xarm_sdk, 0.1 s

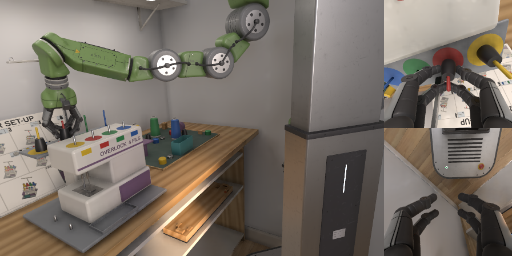R 228 -117 650, 0 0 -100, 0 100 0, 40, tips 18 -28 146, 18 28 147, -18 28 147, -18 -28 147. L 90 827 1035, 26 14 -96, -41 91 2, 24, tips 18 20 147, 18 -19 146, -18 -5 141, -18 6 141. Base. Camera -757 586 1236, 94 -20 -27, -22 -97 -7
right.set_servo_cartesian([228.4, -117.0, 649.9, -179.9, 0.1, -179.9])
right.set_gripper_position(268)
right.move_thumb(18.4, -28.2, 146.2)
right.move_index(18.4, 27.6, 146.6)
right.move_middle(-18.4, 27.6, 146.6)
right.move_ring(-18.4, -27.6, 146.6)
left.set_servo_cartesian([90.0, 827.3, 1035.1, 178.8, 17.2, -156.0])
left.set_gripper_position(159)
left.move_thumb(18.1, 20.3, 147.1)
left.move_index(18.4, -19.3, 146.1)
left.move_middle(-18.4, -4.6, 140.8)
left.move_ring(-18.4, 6.3, 141.4)
base.move(0.0, 0.0, 0.0)

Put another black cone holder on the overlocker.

right.set_servo_cartesian([228.5, -117.8, 649.6, -179.8, 0.1, -180.0])
right.set_gripper_position(269)
right.move_index(18.4, 27.9, 146.6)
right.move_middle(-18.4, 27.9, 146.6)
right.move_ring(-18.4, -27.9, 146.6)
left.set_servo_cartesian([90.9, 825.8, 1032.3, 178.7, 17.3, -156.0])
left.set_gripper_position(56)
left.move_thumb(18.3, -2.8, 136.1)
left.move_index(18.4, 9.6, 133.0)
left.move_middle(-18.4, 7.8, 133.6)
left.move_ring(-18.4, -6.7, 134.9)
base.move(0.2, -0.3, 0.0)
